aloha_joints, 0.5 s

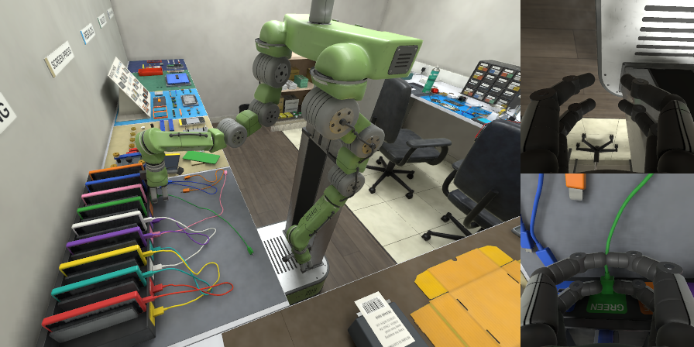R joints -19 9 52 47 43 -131 -24, 569 -52 844, 10 -6 -99, 1 100 -5, 0, tips 19 -7 130, 18 5 130, -18 14 130, -18 -14 129. L joints 0 -55 41 49 164 59 -106, 16 198 462, -26 0 -96, 0 -100 0, 30, tips 18 23 147, 18 -23 147, -18 -23 147, -18 23 147. Torso joints 656. Base. Camera 458 675 1495, -29 -72 -63, -94 35 4
[0.006, -0.962, 0.723, 0.856, 2.862, 1.035, -1.850, 0.24, 0.018, 0.023, 0.147, 0.018, -0.023, 0.147, -0.018, -0.023, 0.147, -0.018, 0.023, 0.147, -0.330, 0.163, 0.909, 0.824, 0.750, -2.295, -0.419, 0.00, 0.019, -0.007, 0.130, 0.018, 0.005, 0.130, -0.018, 0.014, 0.130, -0.018, -0.014, 0.129, 0.656, 0.000, 0.000, 0.000]

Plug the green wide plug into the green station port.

[0.005, -0.962, 0.723, 0.856, 2.862, 1.037, -1.850, 0.24, 0.018, 0.023, 0.146, 0.018, -0.023, 0.147, -0.018, -0.023, 0.147, -0.018, 0.023, 0.147, -0.329, 0.157, 0.918, 0.827, 0.754, -2.297, -0.414, 0.00, 0.019, 0.010, 0.116, 0.018, -0.020, 0.108, -0.018, -0.012, 0.111, -0.018, 0.012, 0.111, 0.656, 0.000, 0.000, 0.000]
